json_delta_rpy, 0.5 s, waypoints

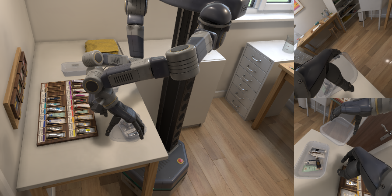R 450 -11 112, -16 7 -99, 63 77 -5, 13, tips 15 27 125, 15 66 126, 7 43 74, -10 40 66, -21 39 60. L 509 171 153, 12 9 -99, 65 -76 0, 96, tips 16 16 121, 22 -113 120, 4 -108 124, -12 -110 120, -28 -104 102. Base. Camera 919 578 804, -61 -48 -63, -67 74 9

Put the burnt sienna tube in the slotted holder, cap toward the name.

{"right": {"position": {"x": -60.0, "y": 31.3, "z": -36.1}, "rotation": {"roll": -14.9, "pitch": -14.8, "yaw": 22.7}, "grip": 0.10, "thumb": {"thumb_x": 0.0, "thumb_y": 1.7, "thumb_z": -0.2}, "index": {"index_x": 0.0, "index_y": -1.6, "index_z": 0.0}, "middle": {"middle_x": 0.0, "middle_y": 0.0, "middle_z": 0.1}, "ring": {"ring_x": 0.0, "ring_y": 1.0, "ring_z": 0.0}, "little": {"little_x": 0.2, "little_y": 0.1, "little_z": 0.0}}, "left": {"position": {"x": -20.3, "y": 60.8, "z": 0.3}, "rotation": {"roll": -1.4, "pitch": 1.7, "yaw": 40.8}, "thumb": {"thumb_x": -6.5, "thumb_y": -31.9, "thumb_z": 3.0}, "index": {"index_x": 0.0, "index_y": 30.0, "index_z": 7.0}, "middle": {"middle_x": 0.0, "middle_y": 12.0, "middle_z": 1.1}, "ring": {"ring_x": 1.0, "ring_y": 13.5, "ring_z": 3.1}, "little": {"little_x": 0.6, "little_y": 4.6, "little_z": 3.1}}, "base": {"forward": -0.1, "left": 0.2, "turn_left": 0.0}}
